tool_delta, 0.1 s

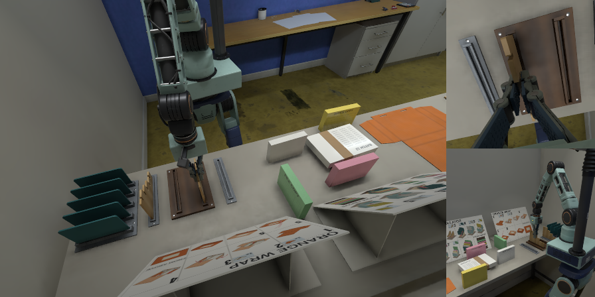R -130 546 390, 0 100 0, -96 0 -26, 5. Base. Camera 638, -6 73 68, 100 8 0

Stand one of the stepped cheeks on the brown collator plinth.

R500500501500500500514 B500500500
